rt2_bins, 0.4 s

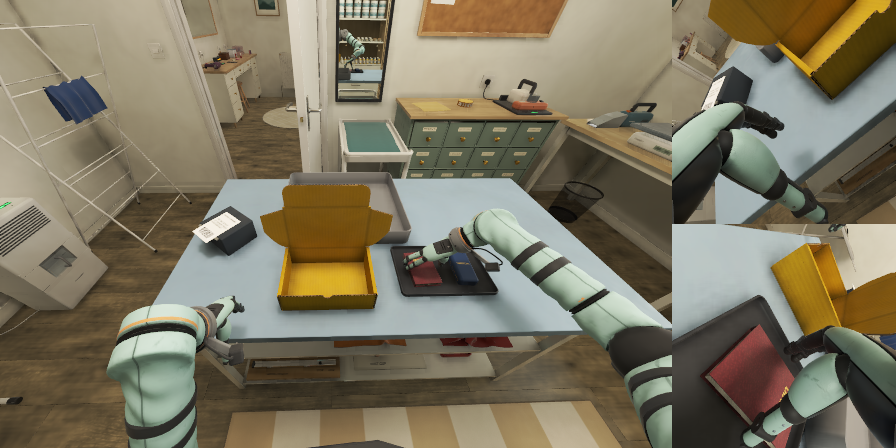R 537 -300 32, 25 0 -97, 0 100 0, 81, tips 13 -10 103, 18 89 104, 3 90 105. L 369 172 85, -7 0 -100, -100 0 7, 81, tips 13 10 103, 18 -89 104, 3 -90 105. Base. Head -5 34. Camera 163 -9 554, 73 -7 -68, -9 -100 1

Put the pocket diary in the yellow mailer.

0 131 128 115 129 129 128 0 128 128 128 128 128 128 128 128 128 128 128 128 128 128 128 0 128 128 128 128 128 128 128 128 128 128 128 128 128 128
